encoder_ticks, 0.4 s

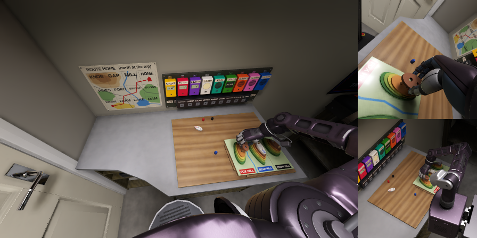R joints 88 94 -123 89 131 -52 -97, 304 -439 122, -3 -8 -100, 38 92 -8, 27, tips 9 21 107, 20 60 106, 3 61 105, -11 69 102, -23 70 92. Torso joints 782. Base. Head -17 50. Camera 124 -26 679, 62 -19 -77, -29 -96 0
3047,3116,653,3065,3535,1457,946,27,9,21,107,20,60,106,3,61,105,-11,69,102,-23,70,92,782,0,0,2048,1855,2616

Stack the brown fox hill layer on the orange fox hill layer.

3042,3111,648,3061,3544,1465,941,12,11,45,101,19,50,104,3,49,101,-11,69,102,-23,70,92,782,0,0,2048,1855,2616
